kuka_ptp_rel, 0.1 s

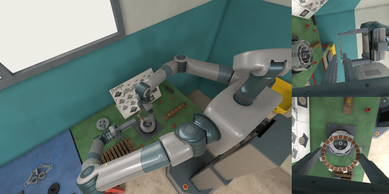R joints 84 -16 -86 89 83 -95 17, 427 246 237, 0 1 -100, -100 6 0, 114. L joints 67 76 -109 91 3 78 -41, 432 345 226, -4 -100 0, 0 0 100, 16. Torso joints 816. Base. Camera -1 473 1065, 53 -30 -80, -57 -82 -8

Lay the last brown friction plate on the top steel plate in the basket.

R: PTP_REL {A1 -1.25, A2 0.11, A3 -1.27, A4 -0.30, A5 -1.18, A6 1.02, A7 -0.80}
R: GRIP(103.6)
L: PTP_REL {A1 -0.02, A2 0.01, A3 0.10, A4 -0.01, A5 -0.03, A6 0.01, A7 0.09}
